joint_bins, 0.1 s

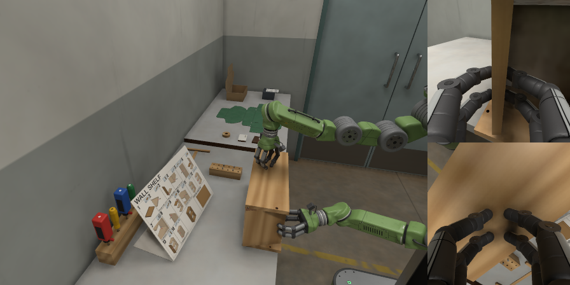R joints -11 56 28 27 56 -143 20, 676 -77 247, 1 0 -100, 68 74 1, 14, tips 18 -15 147, 18 15 147, -18 15 147, -18 -15 147. L joints -27 -39 76 39 -76 -56 -154, 590 143 116, 92 36 -14, 36 -93 1, 9, tips 18 12 146, 18 -13 146, -18 -13 146, -18 12 146. Torso joints 673. Base. Camera 644 890 916, 24 -83 -51, -96 -27 -1

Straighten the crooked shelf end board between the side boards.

128 128 128 128 128 128 128 40 128 128 128 128 128 128 128 128 128 128 128 128 127 129 128 127 129 127 128 0 128 128 128 128 127 129 128 128 128 128 128 128 128 128 128 128
